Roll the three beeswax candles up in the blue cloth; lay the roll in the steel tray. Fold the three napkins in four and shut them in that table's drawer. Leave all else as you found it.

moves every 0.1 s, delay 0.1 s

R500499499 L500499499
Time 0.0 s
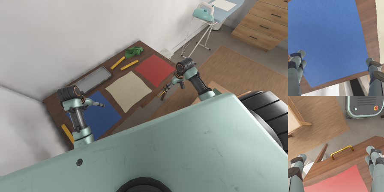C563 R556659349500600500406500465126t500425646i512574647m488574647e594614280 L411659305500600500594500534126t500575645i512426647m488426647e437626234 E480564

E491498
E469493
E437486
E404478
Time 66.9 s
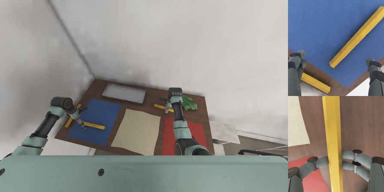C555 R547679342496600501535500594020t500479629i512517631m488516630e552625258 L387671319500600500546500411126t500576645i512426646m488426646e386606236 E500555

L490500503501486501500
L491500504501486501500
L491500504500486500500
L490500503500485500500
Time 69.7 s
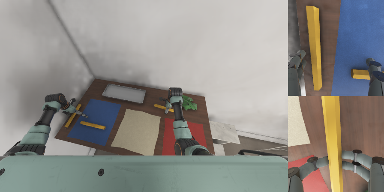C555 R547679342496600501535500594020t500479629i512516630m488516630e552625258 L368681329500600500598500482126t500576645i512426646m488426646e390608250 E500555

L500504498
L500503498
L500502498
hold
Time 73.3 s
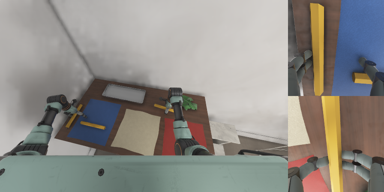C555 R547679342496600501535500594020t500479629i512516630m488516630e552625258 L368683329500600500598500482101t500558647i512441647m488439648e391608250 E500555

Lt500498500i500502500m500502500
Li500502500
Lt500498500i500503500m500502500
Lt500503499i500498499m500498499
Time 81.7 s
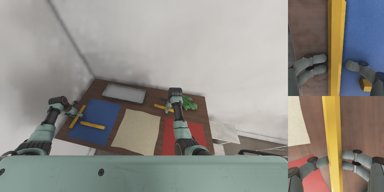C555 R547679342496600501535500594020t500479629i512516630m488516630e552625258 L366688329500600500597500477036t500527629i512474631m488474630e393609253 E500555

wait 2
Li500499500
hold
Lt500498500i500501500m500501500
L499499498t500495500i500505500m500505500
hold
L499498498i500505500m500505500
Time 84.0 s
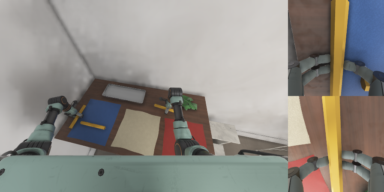C555 R547679341496600501535500594020t500479629i512516630m488516630e552625258 L365688329500600500597500477021t500521629i512483631m488484630e392609253 E500555

L501491497
L501490497
L501489498
L501489497
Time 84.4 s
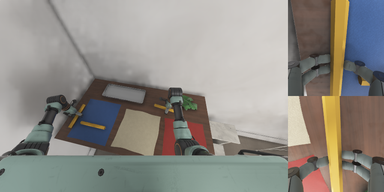C555 R547679341496600501535500594020t500479629i512516630m488516630e552625258 L365684329500600500597500477021t500521629i512483631m488484630e391608252 E500555

L501490497
L501490497
L501491497
L501493497
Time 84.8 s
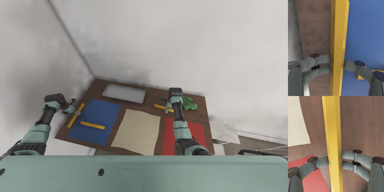C555 R547679341496600501535500594020t500479629i512516630m488516630e552625258 L366680329500600500597500477021t500521629i512483631m488484630e389607250 E500555

hold
L500498498
hold
hold
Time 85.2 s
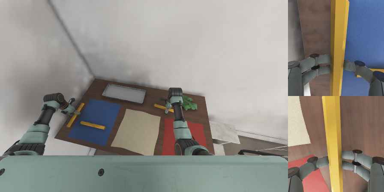C555 R547679341496600501535500594020t500479629i512516630m488516630e552625258 L366680329500600500597500477021t500521629i512483631m488484630e389607250 E500555

L504499496500503500500
L508499496501507500500
L510498496501509500500
L510498495500510500500
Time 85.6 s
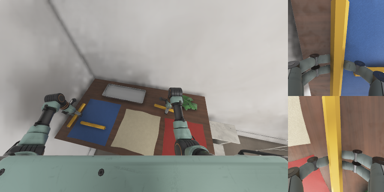C555 R547679341496600501535500594020t500479629i512516630m488516630e552625258 L369679328500600500594500467021t500521629i512483631m488484630e389607249 E500555

L511499495500511500500
L512499495500511500500
L513499495500512501500
L513499495501512501500
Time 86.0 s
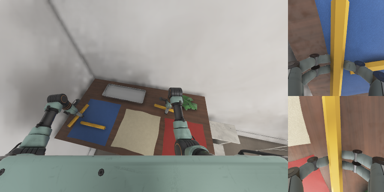C555 R547679341496600501535500594020t500479629i512516630m488516630e552625258 L374679327500600500588500453021t500521629i512483631m488484630e390609247 E500555

Ri500498500m500497498 L513499495501512500500
L512498495500513500500
L513499494500513500500
L513499495500513500500
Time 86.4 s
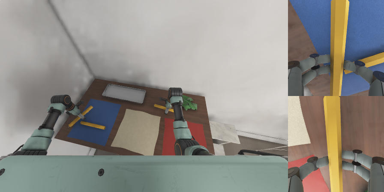C555 R547679341496600501535500594020t500479629i512517631m488516630e552625258 L379679326500600500577500436021t500521629i512483631m488484630e391610244 E500555

L513499495500513500500
L512499495500512500500
L512499495500512500500
L512499495501512500500
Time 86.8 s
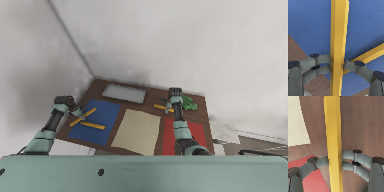C555 R547679341496600501535500594020t500479629i512517631m488516630e552625258 L385679325500600500561500421021t500521629i512483631m488484630e393612243 E500555

L511500496501512500500
L510500495500512500500
L511500495500513500500
L511500494500514500500
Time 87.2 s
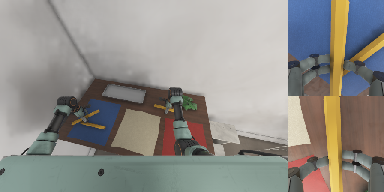C555 R547679341496600501535500594020t500479629i512517631m488516630e552625258 L390680323501600500545500410021t500521629i512483631m488484630e395613241 E500555

L511500494500514500500
L510500494500514501500
L510500494500514501500
Rm500498500 L510500493500514500500
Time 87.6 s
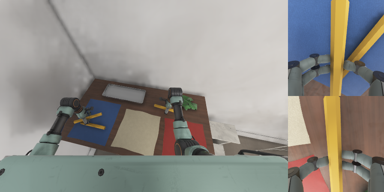C555 R547679341496600501535500594020t500479629i512517631m488516630e552625258 L394680321500600500524500403021t500521629i512483631m488484630e397615239 E500555

L510500493500513500500
L510501494501513500500
L510501494500513500500
L509500494500512500500
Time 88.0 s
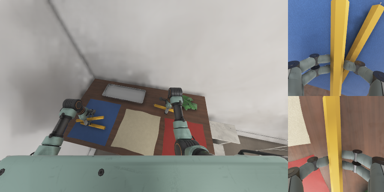C555 R547679341496600501535500594020t500479629i512517631m488516630e552625258 L399680319500600500504500400021t500521629i512483631m488484630e399617237 E500555

L508500494500512500500
L508501494500511500500
L508501495500510500500
L507500495501509500500
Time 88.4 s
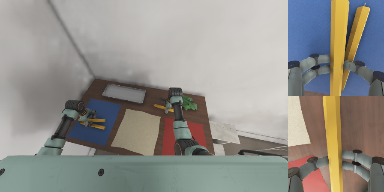C555 R547679341496600501535500594020t500479629i512517631m488516630e552625258 L402681318501600500489500401021t500521629i512483631m488484630e400618235 E500555

L506500495501508500500
L505500496500507501500
L503500497500504501500
L502500498500501500500
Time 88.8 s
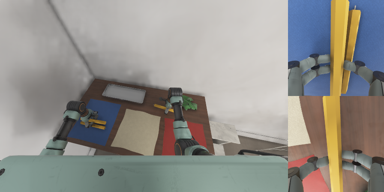C555 R547679341496600501535500594020t500479629i512517631m488516630e552625258 L404681317500600500479500402021t500521629i512483631m488484630e402618234 E500555

hold
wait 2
L500500499
L500501499500501500500
L500501498
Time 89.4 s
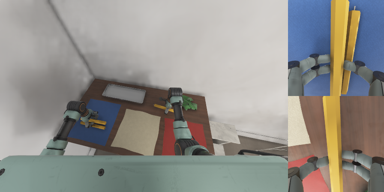C555 R547679341496600501535500594020t500479629i512517631m488516630e552625258 L404681317500600500478500402021t500521629i512483631m488484630e402619234 E500555

L500501498
Ri500497498m500498499 L499501498501501501500
L500501498
L500501498
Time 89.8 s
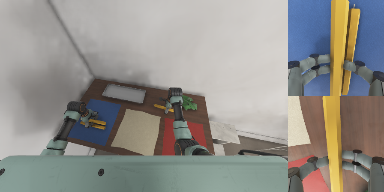C555 R547679341496600501535500594020t500479629i512516631m488516630e552625258 L403682317500600501477501403021t500521629i512483631m488484630e402619234 E500555

hold
hold
L500500499
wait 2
Lt500497499m500502499
Lt500499500i500501500m500501500
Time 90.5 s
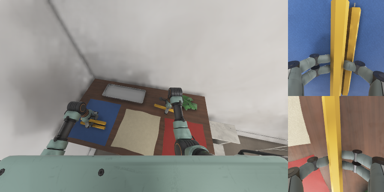C555 R547679341496600501535500594020t500479629i512516631m488516630e552625258 L403682317500600501477501403021t500521629i512483631m488484630e402619234 E500555

Lt500501500i500499500m500499500
Lt500502500i500498500m500498500
hold
hold
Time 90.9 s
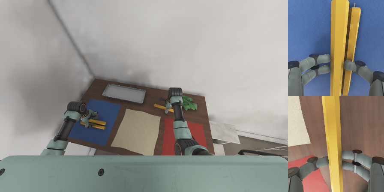C555 R547679341496600501535500594020t500479629i512516631m488516630e552625258 L403682317500600501477501403024t500523630i512482631m488482631e402619234 E500555

Lt500499500i500498500m500498500
Lt500498500
Lt500501500i500495500m500495500
Lt500503500
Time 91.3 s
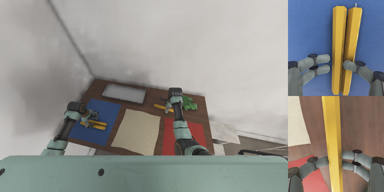C555 R547679341496600501535500594020t500479629i512516631m488516630e552625258 L403682317500600501477501403026t500522630i512480631m488480631e402619234 E500555

Lt500503500
Lm500498500
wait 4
Lt500502500i500498500m500498500
L501498498
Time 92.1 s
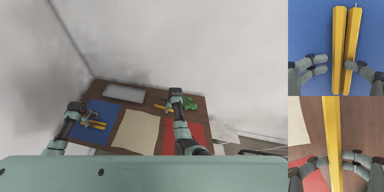C555 R547679341496600501535500594020t500479629i512516631m488516630e552625258 L403682317500600501477501403033t500526630i512476631m488476631e402619234 E500555

L501495498i500498500
L500491498
L500488498500500500500
L501487498
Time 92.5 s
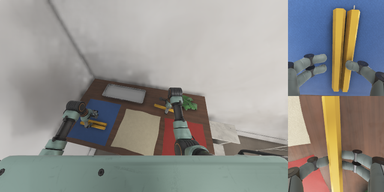C555 R547679341496600501535500594020t500479629i512516631m488516630e552625258 L403678317500600501477501403036t500527630i512474631m488474631e400618234 E500555

L500486498
L500488498
L501490498
L500494498
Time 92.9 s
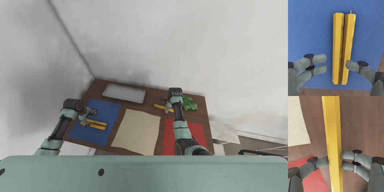C555 R547679341496600501535500594020t500479629i512516631m488516630e552625258 L403673317500600500477500403036t500527630i512474631m488474631e398616234 E500555

L500498498
hold
hold
R501499499500502500500 L508499499500500500500
R501499499500505500500 L515498500500500499500
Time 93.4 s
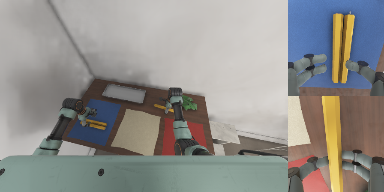C555 R547679342496600501536500593020t500479629i512516631m488516630e552625258 L405673317500600500477500403036t500527630i512474631m488474631e398616234 E500555

R500499499500506500500 L519498500500499499500
R500499499500507500500 L522498500500499498500
R500498499500508500500 L523497500499499498500
R500498499500508500500 L524497500
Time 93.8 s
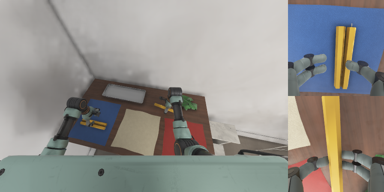C555 R546678342497600501544500590020t500479629i512516631m488516630e551625259 L412672317503600500478501402036t500527630i512474631m488474631e406621236 E500555

R500498499501508500500 L527498501500499498500
R500498499501509501500 L528498501500499498500
R500499499500509501500 L528497500499499498500
R501498500500509500500 L529497500499499498500
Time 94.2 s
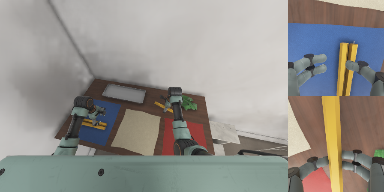C555 R546677342496600502556500583020t500479629i512516630m488516630e551625258 L424671318505600499479500402036t500527630i512474631m488474631e417626238 E500555

R500498500500509500500 L529498501500500498500
R500498499500509500500 L529498501500500498500
R500498499500509500500 L528497501499499498500
R500498499500509500500 L528497501499499498500
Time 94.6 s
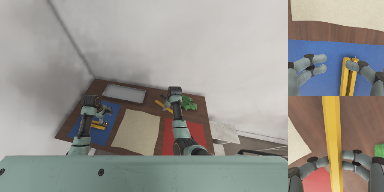C555 R545676342497600502568500573020t500479629i512516630m488516630e550625259 L438669319509600498481500402036t500527630i512474631m488474631e431629240 E500555

R500498500500509500500 L526498500500499498500
R500498500500508500500 L524499500500499498500
R500499499500507500500 L523499500
R500499499501506500500 L522498501500500498500
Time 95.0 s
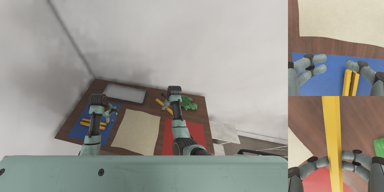C555 R545675343498600502577500564020t500479629i512516630m488516630e549624259 L448668320512599498482500402036t500527630i512474631m488474631e443629241 E500555

R501499499501506500500 L519498500
R501499498500505500500 L516499499500499499500
L510500499
R500500499 L504500499500500500500
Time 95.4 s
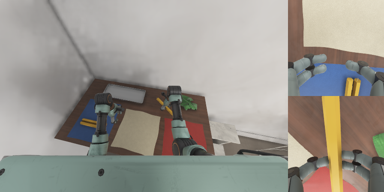C555 R545675343498600503581500559020t500479629i512516630m488516630e549625259 L454668321514599498483500401036t500527630i512474631m488474631e449629242 E500555

R500500499
hold
hold
hold
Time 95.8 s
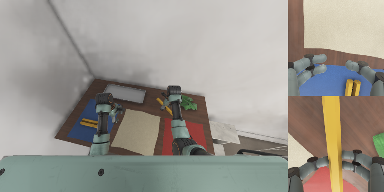C555 R545675343498600503581500559020t500479629i512516630m488516630e549624259 L454667321514599498483500402036t500527630i512474631m488474631e450629242 E500555

L502501498
L503502498
hold
hold
Ri500498500m500497498
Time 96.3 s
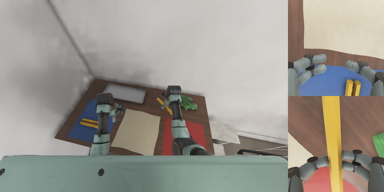C555 R545675343498600503581500559020t500479629i512516630m488516630e549624259 L455668321514599498483500402036t500527630i512474631m488474631e450629242 E500555

hold
B500501503
B499505511
B498512522
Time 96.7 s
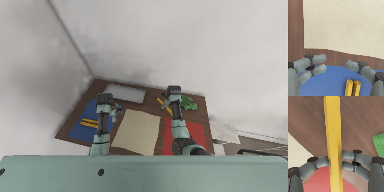C555 R544675343498600503581500559020t500479629i512517631m488516630e548624259 L454668320513599497483500402036t500527630i512474631m488474631e449629242 E500555

B497518534
B496523544
B495529554
B494532561
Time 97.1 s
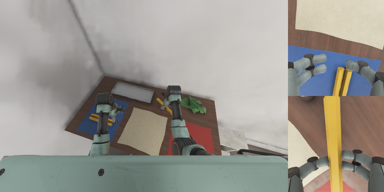C555 R545674344498600503581500559020t500479629i512517631m488516630e550624261 L455668321514599498483500402036t500527630i512474631m488474631e451629243 E500555

B493536569
B493538574
B493538574
B492539577
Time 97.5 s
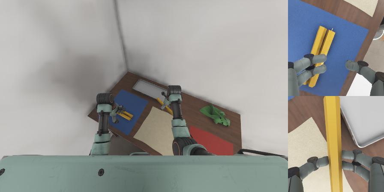C555 R545675344498600503581500559020t500479629i512517631m488516630e546624262 L455668321514599497483500402036t500527630i512474631m488474631e448629241 E500555

B492537574
Ri500497499m500498500 B492535571
B492534567
R505503500500501501500 L505501501 B492531558
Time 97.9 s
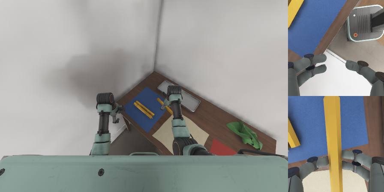C555 R547674345498600503580499559020t500479629i512516631m488516630e551625264 L457668323514599498483500402036t500527630i512474631m488474631e452629244 E500555

B494526552
R502500499 B496520543
B497514533
B498509520
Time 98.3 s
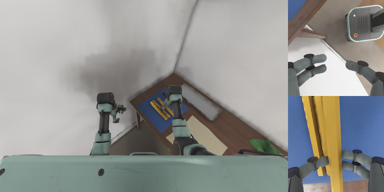C555 R545675343498600502581501559020t500479629i512516631m488516630e548624259 L455668321514599497483500402036t500527630i512474631m488474631e450629241 E500555

B499503509
hold
hold
hold
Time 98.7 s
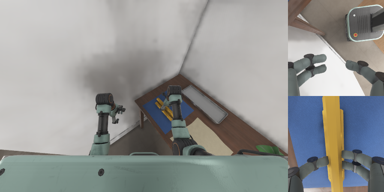C555 R545675343498600503581500559020t500479629i512516631m488516630e549625258 L454668320514599498483500402036t500527630i512474631m488474631e450629241 E500555

hold
hold
hold
hold
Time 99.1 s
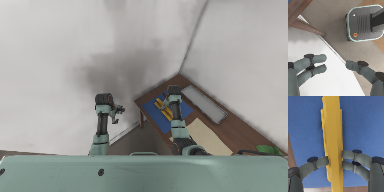C555 R544675342498600503581500559020t500479629i512516631m488516630e548625258 L454668320514599498483500402036t500527630i512474631m488474631e449629241 E500555

hold
R502500498 L502500499
R500502498 L501500498
R499504498
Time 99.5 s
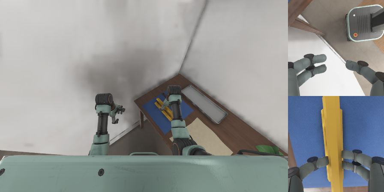C555 R544675342498600503581500559020t500479629i512516631m488516630e547625258 L454668320514599498483500402036t500527630i512474631m488474631e448629241 E500555

R499506498
R500506498
R500506498
R500506499
